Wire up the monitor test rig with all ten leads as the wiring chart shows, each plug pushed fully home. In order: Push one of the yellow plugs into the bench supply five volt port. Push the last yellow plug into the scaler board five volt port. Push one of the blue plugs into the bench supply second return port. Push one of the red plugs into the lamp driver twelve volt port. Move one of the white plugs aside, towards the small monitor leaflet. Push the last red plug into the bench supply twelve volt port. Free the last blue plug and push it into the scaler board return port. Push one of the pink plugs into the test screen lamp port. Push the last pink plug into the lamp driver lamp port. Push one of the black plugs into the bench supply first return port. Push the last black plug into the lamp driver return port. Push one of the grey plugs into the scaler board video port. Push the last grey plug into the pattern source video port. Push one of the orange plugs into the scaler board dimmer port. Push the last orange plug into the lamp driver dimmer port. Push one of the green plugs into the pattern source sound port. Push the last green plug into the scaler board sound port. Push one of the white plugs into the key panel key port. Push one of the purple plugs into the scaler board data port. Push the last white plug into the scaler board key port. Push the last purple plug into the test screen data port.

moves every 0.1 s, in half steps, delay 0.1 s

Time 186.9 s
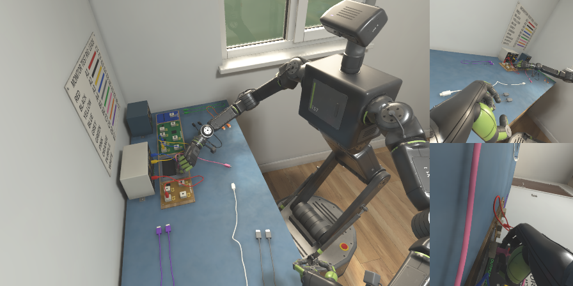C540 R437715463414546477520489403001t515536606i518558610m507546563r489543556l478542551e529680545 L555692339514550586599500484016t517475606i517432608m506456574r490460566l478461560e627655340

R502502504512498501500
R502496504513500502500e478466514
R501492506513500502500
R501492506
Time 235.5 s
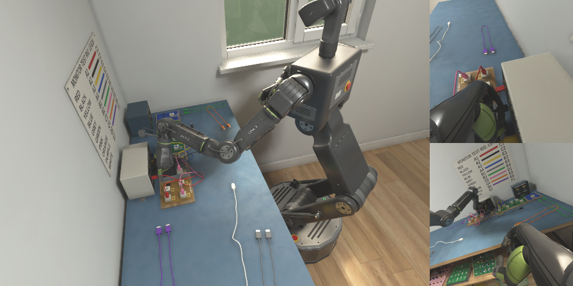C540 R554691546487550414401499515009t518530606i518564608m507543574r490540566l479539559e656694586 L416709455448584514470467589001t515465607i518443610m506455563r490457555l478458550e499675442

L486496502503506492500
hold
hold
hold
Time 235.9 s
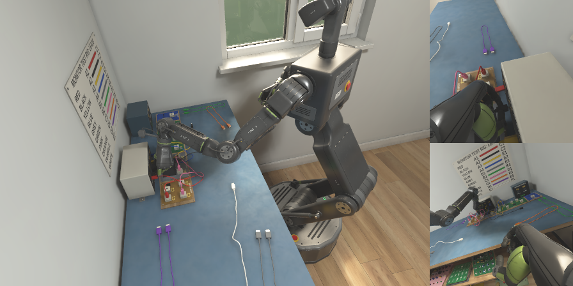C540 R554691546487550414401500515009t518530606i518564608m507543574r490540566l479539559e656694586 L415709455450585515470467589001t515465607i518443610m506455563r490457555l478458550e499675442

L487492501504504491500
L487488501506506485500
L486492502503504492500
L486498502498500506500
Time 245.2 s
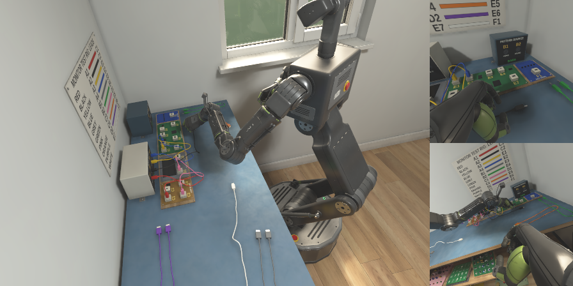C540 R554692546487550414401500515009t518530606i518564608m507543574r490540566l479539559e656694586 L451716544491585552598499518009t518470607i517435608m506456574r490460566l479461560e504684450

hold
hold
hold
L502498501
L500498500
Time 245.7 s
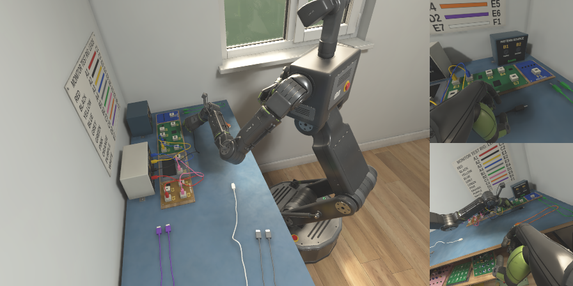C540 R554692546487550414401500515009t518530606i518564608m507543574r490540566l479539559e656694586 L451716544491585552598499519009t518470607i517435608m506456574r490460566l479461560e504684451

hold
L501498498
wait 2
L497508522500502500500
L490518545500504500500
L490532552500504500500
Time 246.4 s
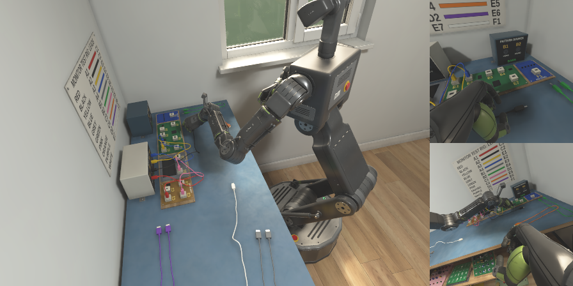C540 R554691546487550414401500515009t518530606i518564608m507543574r490540566l479539559e656694586 L451717545491585552598499518009t518470607i517435608m506456574r490460566l479461560e504684452

L493540541500504500500
L497534522
L501520506
L501512498
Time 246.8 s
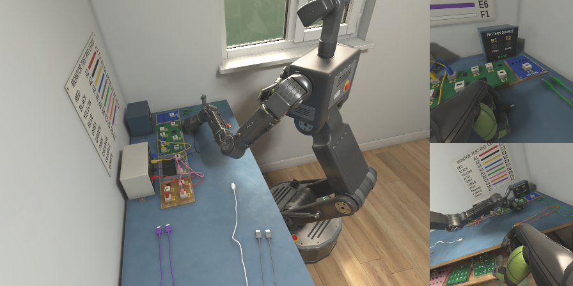C540 R554691546487550414401500515009t518530606i518564608m507543574r490540566l479539559e656694586 L449725554493585552599499515009t518470607i517435608m506456574r490460566l479461560e505687461

L501506498
L501502498
hold
hold
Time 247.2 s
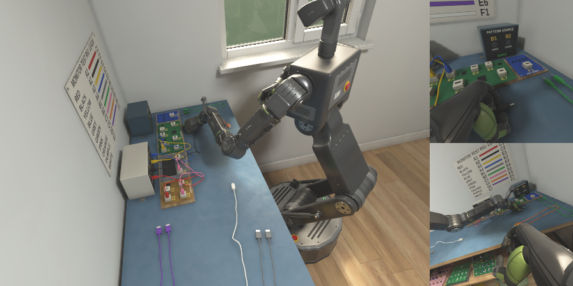C540 R554691546487550414401500515009t518530606i518564608m507543574r490540566l479539559e656694586 L449726554492585552599499515009t518470607i518436608m506456574r490460566l479461560e505687461

hold
L500502503t500495500i501505500
L501500506
Li501505500
Li500505500
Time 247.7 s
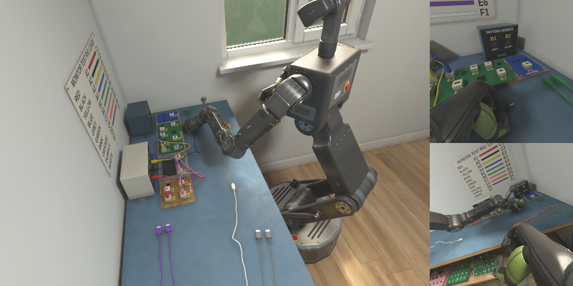C540 R554691546487550414401500515009t518530606i518564608m507543574r490540566l479539559e656694586 L449726555493585552599499515005t518467607i518439608m506456574r490460566l479461560e505687462

L500500500i500505500
Lt500500499i500503499
Lt501493496i502508496m500500497r500500498l500500498
Lt501487493i503513492r500500497
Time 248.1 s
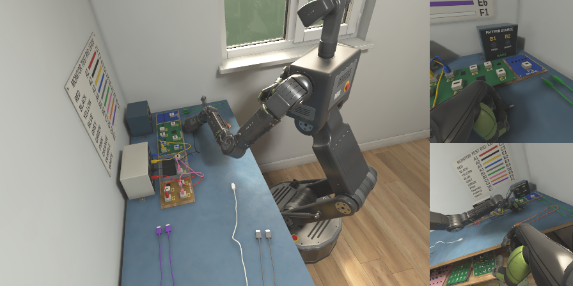C540 R554691546487550414401500515009t518530606i518564608m507543574r490540566l479539559e656694586 L448726555492585552599499515002t518467607i518442608m506456574r490460566l479461560e505687462

Lt502485493i503514492m500500497r500500497l501500497
Lt501485492m500500497r500500497
Lm500500497r500500497l501500498
Lm500500497r500500497l500500498
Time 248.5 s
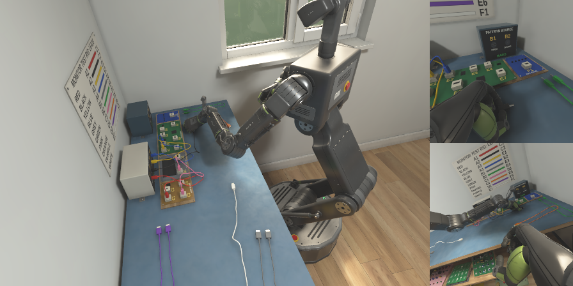C540 R554691546487550414401500515009t518530606i518564608m507543574r490540566l479539559e656694586 L448726555492585552599499515001t518466606i518443608m506456570r490460562l479460556e505687463

Lm500500497r500500497l500500498
hold
L503496500m500500497r500499497l500499498
L503472500500502500500e489488495
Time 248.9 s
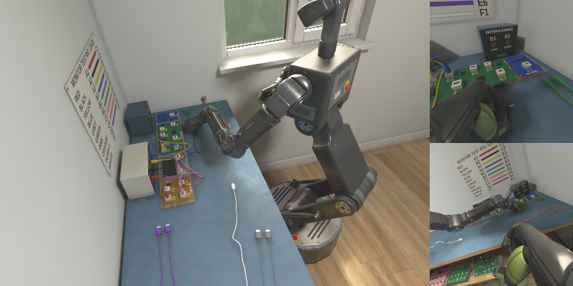C540 R554691546487550414401500515009t518530606i518564608m507543574r490540566l479539559e656694586 L448726555492585552599499515001t518466606i518443608m507456566r490460559l479460554e505687463

L502444494t501488493i503513492m500500497l500499498e482480487
L504422471499502502500t501489494i502511493m500499498r499499499e478476465
L512422442498506503500t501494497i502507496m500499498r499499499l500499499e481472437
L516442411497508505500t501493497i502508496l500499499e491468405
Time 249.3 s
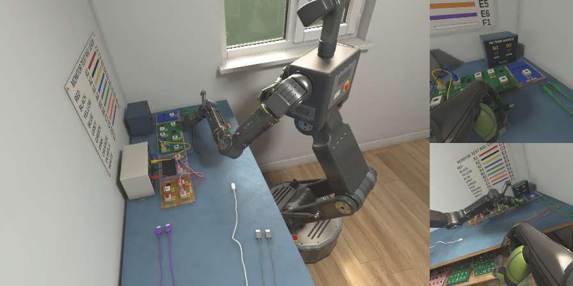C540 R554692546487550414401500515009t518530606i518564608m507543574r490540566l479539559e656694586 L449713549493585551599501513002t518466606i518443608m507455563r490458557l478459552e501682455

L520464392497508505500t501492496i502509495r500499499e501458385
L522482383495510504500t501490495i502510494
L521486380494512505500t501488494i502512493
L521486380493514507500t501487493i501513492r500499500
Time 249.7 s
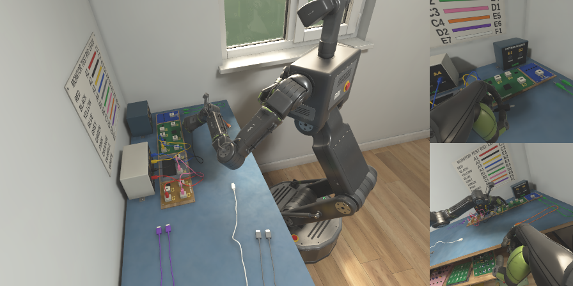C540 R554691546487550414401500515009t518530606i518564608m507543574r490540566l479539559e656694586 L453708528493587549600504507001t518465606i521443608m507455562r490458556l478458551e502675436

L522486383493516507500t501486492i501514491
L519488403493516507500
L517488424493514507500e492344453
L515490434493514507500t502487493i503512492e476320493
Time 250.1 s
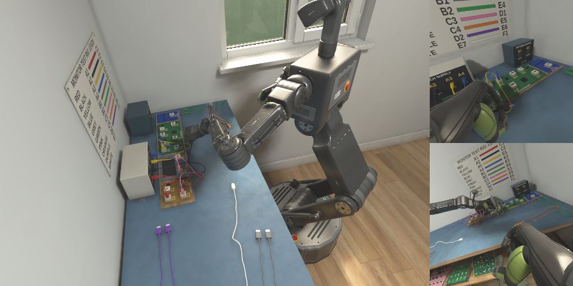C540 R554691546487550414401500515009t518530606i518564608m507543574r490540566l479539559e656694586 L457706505493589546599510496001t518466606i518443608m507455562r490457556l478458551e505650412

L516490428491516509500t502492496i502508495r500500499e480314518
L518488409489520512500t501494497i501507496e504342518
L518484392485524514500
L521486385483530517500t501492496i502508495
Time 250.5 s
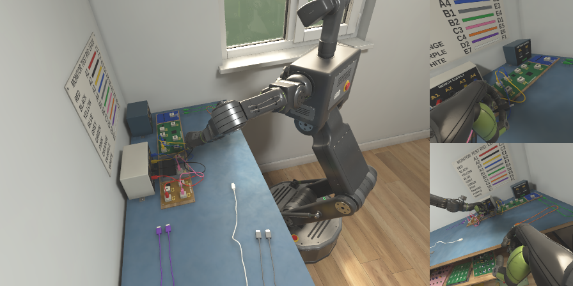C540 R554692546487550414401500515009t518530606i518564608m507543574r490540566l479539559e656694586 L460704488491591540597517482002t518466606i518443608m507455562r490457555l478458551e502614413

L520488396483530517500t501490495i502509494
L511492422485524514500t501489494i502511493
L500494444486518512500t501487493i502512492
L495494455486518512500t501488494i502511493
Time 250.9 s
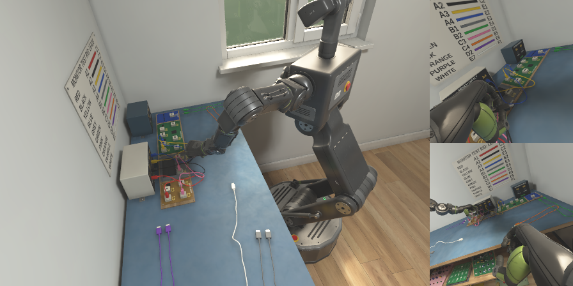C540 R554691546487550414401500515009t518530606i518564608m507543574r490540566l479539559e656694586 L462702467487594532589525461002t518466606i518443608m507455562r490457555l478458551e512601408

L494492457488518514500t500493497i501507496e538504471
L495494465490514510500t501494497e541518463
L496494478493508507500e532518472
L495496487494506505500e519512484
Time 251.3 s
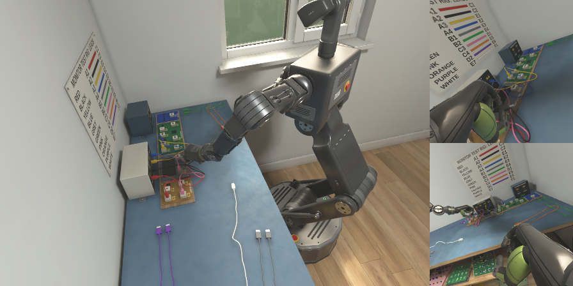C540 R554691546487550414401500515009t518530606i518564608m507543574r490540566l479539559e656694586 L461701459483595526581529450002t518466606i518443608m507455562r490457555l478458551e520602402

L494496491494506505500e514512488
L491494491495506507500e515514486
L491496491497506505500e519520484
L493498493495506504500e520524482
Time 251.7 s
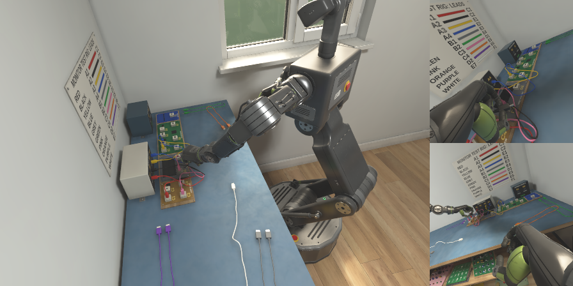C540 R554691546487550414401500515009t518530606i518564608m507543574r490540566l479539559e656694586 L459700456479595523577530444002t518466606i518443608m507455562r490457555l478458551e524606398

L493494490494504505500e524526480
L492490484493504507500e541542470
L492490484494504508500e555564461
Re499502502 L494496491497504505500e556584466
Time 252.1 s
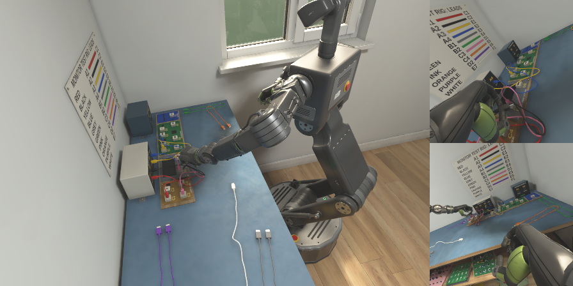C540 R554691546487550414401500515009t518530606i518564608m507543574r490540566l479539559e656694586 L457699453476595520574531441002t518466606i518443608m507455562r490457555l478458551e530611394

L497500498498506503500e545580475
L494500498497506505500e526556487
L493498495495506504500
L493496493495506504500
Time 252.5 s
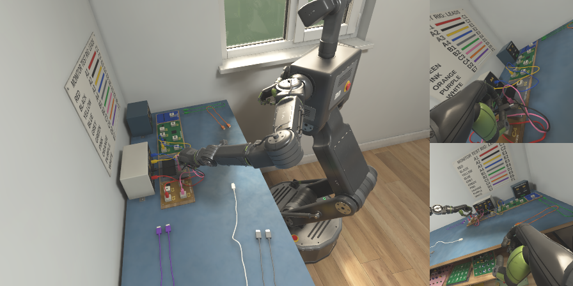C540 R554691546487550414401500515009t518530606i518564608m507543574r490540566l479539559e656693586 L455699451474595518570532436002t518466606i518443608m507455562r490457555l478458551e539628388

L477492484487514515500
L455488470472526529500
L442488461463534538500t500493497
L442492461459534540500t500491496i502508495
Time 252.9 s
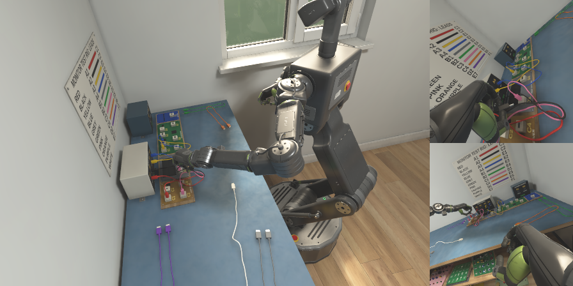C540 R554691546487550414401500515009t518530606i518564608m507543574r490540566l479539559e656693586 L446698445459591508552530420002t519466606i518443608m507455562r490457555l478458551e541639389

L443498467457530540500t500490495i502510494e485544511
L444508468455526539500t500488494i502511493e479536512
L446526472453524538500t501491496i502509495e475534514
L452544481455522536500t501492496i502508495
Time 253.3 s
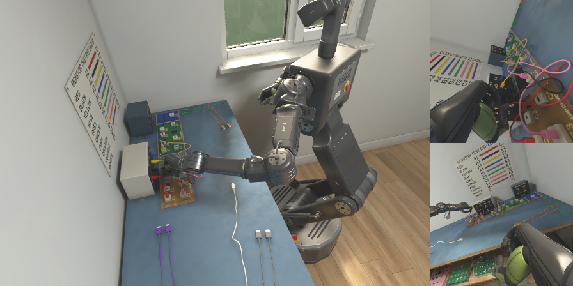C540 R554691546487550414401500515009t518530606i518564608m507543574r490540566l479539559e656694586 L435699437437578494530517406002t518466606i518443608m507455562r490457555l478458551e538646391

L459554488466516527500
L470556494480508515500t500490495i501510494
L482538497t500488494i501511493
L494514501t501491496i502509495
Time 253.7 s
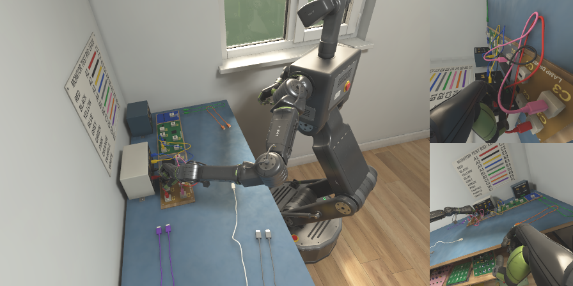C540 R554691546487550414401500515009t518530606i518564608m507543574r490540566l479539559e656694586 L426710435424564485519500402002t517466606i518443608m507455562r490457555l478458551e532654395

L502502501t501493497i502508496
hold
hold
L503498500500492500500
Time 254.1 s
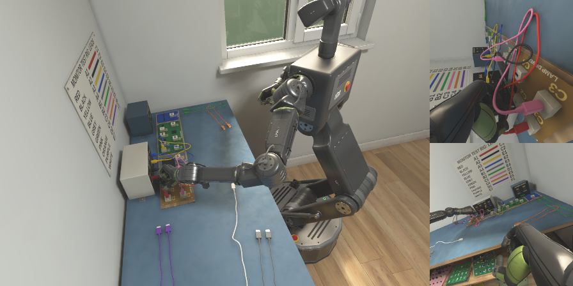C540 R554691546487550414401500515009t518530606i518564608m507543574r490540566l479539559e656694586 L426711435424564485519500402002t517466606i520443609m507455562r490457555l478458551e532655395

L503496495498482499500t501489495i501511494m500500501r500500501e481440489
L504492501500484500500t501488494i501512493e463412493
L503484507503492502500e460406501
L501488508503492502500i501513492e450412511
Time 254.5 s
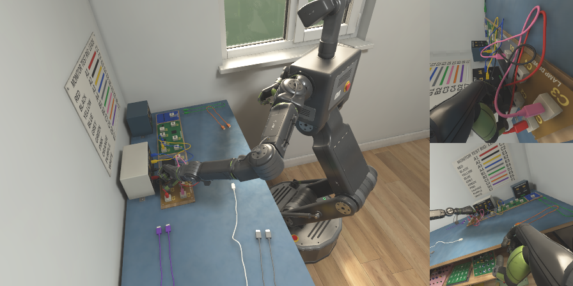C540 R554691546487550414401500515009t518530606i518564608m507543574r490540566l479539559e656694586 L426710434426564478528500404001t517465606i522444609m507455563r490457556l478458551e528643394

L501504508500490500500t502486493e449434520
Re501498498 L501510506498488499500t502484491i498515490e461460521
Re500502500 L500504503497488500500t502486492i499513491m500500499r499499499e476476513
L502502501497490500500t502488494i500512493
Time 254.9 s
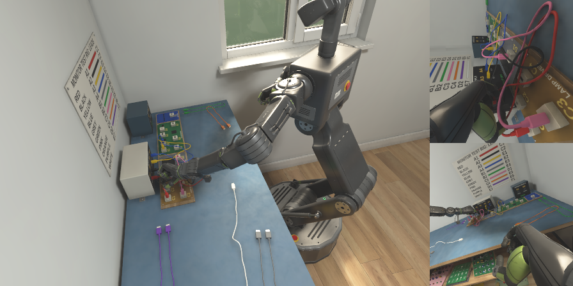C540 R554692546487550414401500515009t518530606i518564608m507543574r490540566l479539559e656694586 L426711435428564472536500407001t517465606i520444609m507455563r490457556l478458551e518628398

L502498501500490500500t502488494
L502496501500490500500
L503498502500490500500
L502498504499488502500
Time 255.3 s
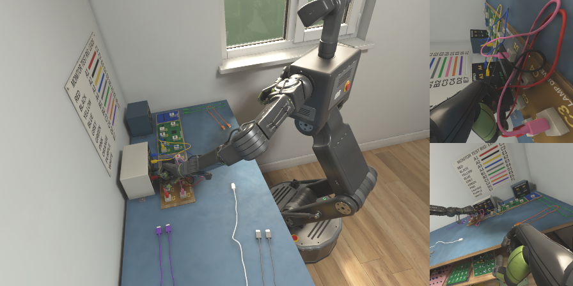C540 R554691546487550414401500515009t518530606i518564608m507543574r490540566l479539559e656694586 L427711434430564468542500409002t517466607i518444609m507455562r489456556l478458551e516627399

L504498505498480503500
L505498503499482502500
L504498501500490500500t502486492i503513491
Lt502487493i503513492
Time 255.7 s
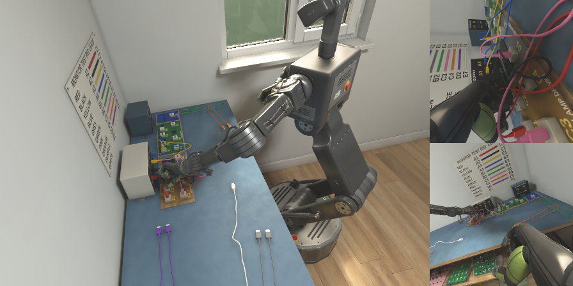C540 R554691546487550414401500515009t518530606i518564608m507543574r490540566l479539559e656694586 L428711435434563460552500415001t517466607i518444609m507455562r489456556l478458551e514626400

L502498501i503512492
hold
L500500503498500503500
L502500504497500508500
L503500502498500513500
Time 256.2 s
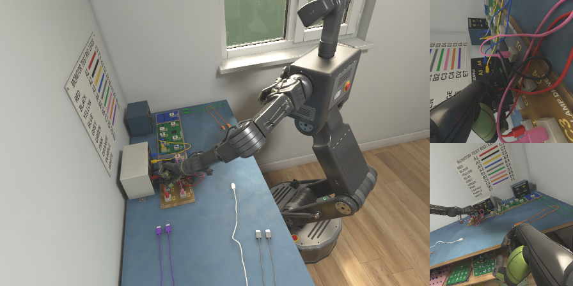C540 R554691546487550414401500515009t518530606i518564608m507543574r490540566l479539559e656694586 L428711435433562459552500415002t517466607i518444609m507455562r489456556l478458551e514626400

L505502503496500517500
L505504506496500517500t502485492i503515491
L504502505497500515500t503483490i504517489
L502500504499500509500t503480488i504518487
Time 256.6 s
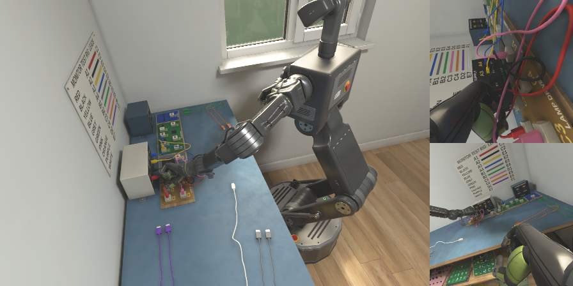C540 R554691546487550414401500515009t518530606i518564608m507543574r490540566l479539559e656694586 L428711435427554458552504415001t517466607i519444609m507455562r489456556l478458551e512627401

Lt504478487i505520485
Lt503482490i504517488
Lt503487493i503513492r500500499l500500499
hold
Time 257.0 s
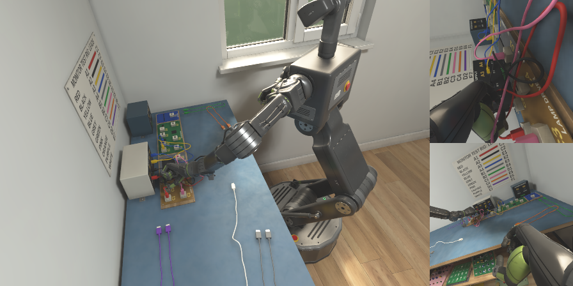C540 R554691546487550414401500515009t518530606i518564608m507543574r490540566l479539559e656694586 L428712435425551457552506415001t516466607i518444609m507455562r489456556l478458551e511628402

L502500501t502488494i502511493
L503504502t502489495l500500501
L503508502i502510494r500500501
L502508501t502490495
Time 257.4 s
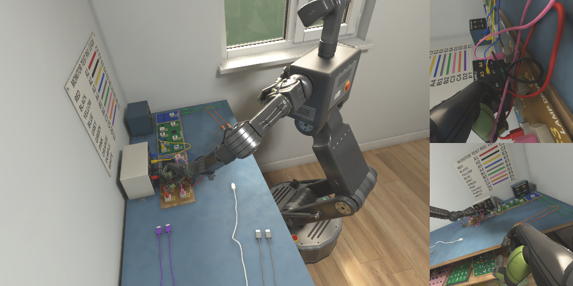C540 R554691546487550414401500515009t518530606i518564608m507543574r490540566l479539559e656694586 L428712435425551458552506415002t517466607i518444609m507455562r490457555l478458550e511628402

L503508500l501500500
Lt502488494i502511493
Lt503487494i503513492
Lt503486493i503514491
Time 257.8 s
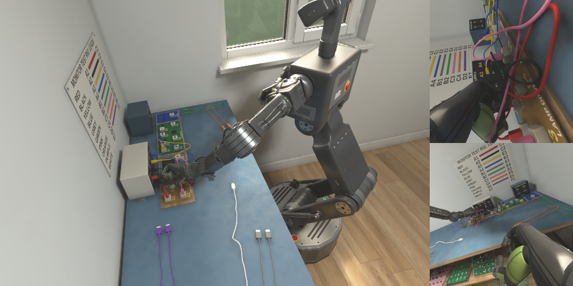C540 R554691546487550414401500515009t518530606i518564608m507543574r490540566l479539559e656694586 L428713435425550458552506415001t516466606i518443609m507455562r490457556l478458551e510628403

Lt503485492i503515490
L502502501t504483491i504516489
L502496501
L502494501
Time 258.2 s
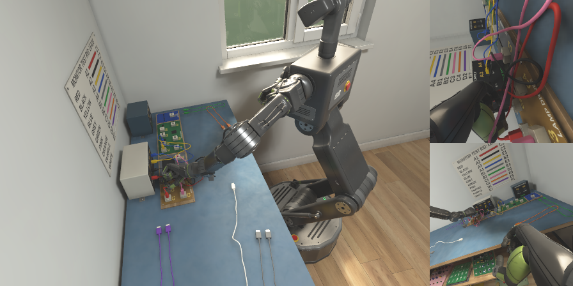C540 R554691546487550414401500515009t518530606i518564608m507543574r490540566l479539559e656694586 L428713435425551458552506415001t516465606i519444609m507455562r490457556l478458551e510628403

L500494500499500502500
Lt503488494i503512492
Lt502489495i502511494
Lt502492496i502509495
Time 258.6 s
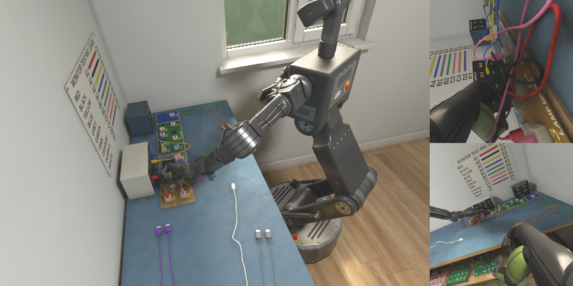C540 R554691546487550414401500515009t518530606i518564608m507543574r490540566l479539559e656694586 L428712436425550458552506415001t517466607i518444609m507455562r490457556l478458551e511628402

hold
hold
L497498498
L494498498
